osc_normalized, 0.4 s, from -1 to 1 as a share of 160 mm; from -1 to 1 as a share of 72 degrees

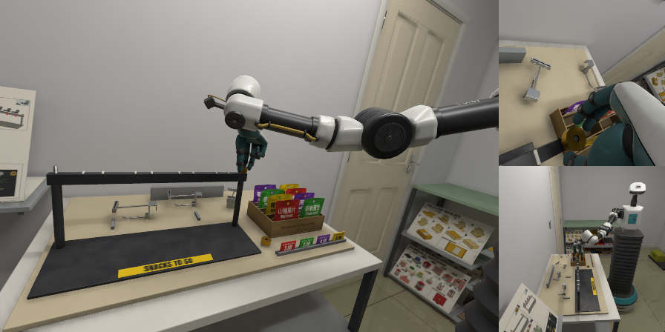R 521 -533 1065, 0 0 -100, -59 -81 0, 33, tips 16 23 124, 24 71 125, 6 71 125, -9 41 61, -21 40 55. Base. Camera 696 105 1230, -28 -93 -24, -96 25 14

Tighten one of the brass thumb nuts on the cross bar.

[0.005, 0.001, -0.008, 0.000, 0.000, 0.000, 0.30, 0.000, 0.000, 0.000, 0.000, 0.000, 0.000, 0.000, 0.000, 0.000, -0.006, -0.002, 0.016, -0.003, -0.001, 0.013, 0.000, 0.000, 0.000]
